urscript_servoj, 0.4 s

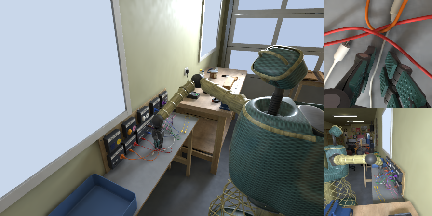R joints 102 44 61 111 -89 -67 -15, 686 -174 18, 0 1 -100, 98 -20 -1, 20. Torso joints 623. Base. Camera 325 843 942, 27 -84 -48, -96 -29 -2
servoj([1.7745, 0.7675, 1.0607, 1.9289, -1.5492, -1.1690, -0.2552])
rq_move(210)
set_torso([0.623])
set_base([0.000, 0.000, 0.0000])

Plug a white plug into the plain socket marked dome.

servoj([1.7734, 0.7663, 1.0588, 1.9301, -1.5523, -1.1668, -0.2520])
rq_move(254)
set_base([0.000, 0.000, 0.0002])
